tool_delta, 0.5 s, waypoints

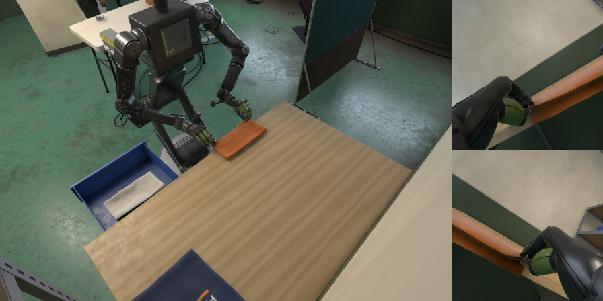R -117 1028 946, 65 54 -54, 37 -84 -40, 0, tips 16 39 124, 22 53 126, 3 51 125, -13 47 121, -28 49 109. L 60 1029 1112, 48 54 -69, -37 84 40, 0, tips 15 -39 124, 20 -52 126, 4 -50 125, -13 -47 122, -28 -48 110. Base. Camera 1849, -3 76 65, 100 5 0

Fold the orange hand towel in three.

R500498498500500500500t504532483i497478490m501492496l500501500 L500501499500500500501t504467483i499522489m501509495r500500500l500500500 B500500500
